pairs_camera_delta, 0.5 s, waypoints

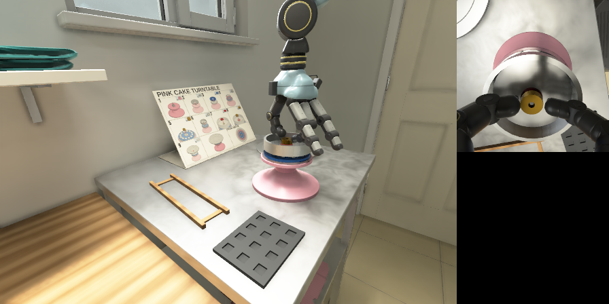R 163 -36 569, 4 93 36, 44 31 -84, 29, tips 0 -28 158, 30 124 157, 0 25 160, -30 125 157. Base. Camera 315, -4 -93 -35

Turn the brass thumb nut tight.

position x=+1 y=+2 z=+2 rotation rx=-1.8 ry=-37.9 rz=-14.6 thumb thumb_x=+0 thumb_y=-1 thumb_z=+0 index index_x=+0 index_y=+0 index_z=+1 middle middle_x=+0 middle_y=+0 middle_z=+0 ring ring_x=+0 ring_y=+0 ring_z=+0 | base forward=+0 left=+0 turn_left=+0.0
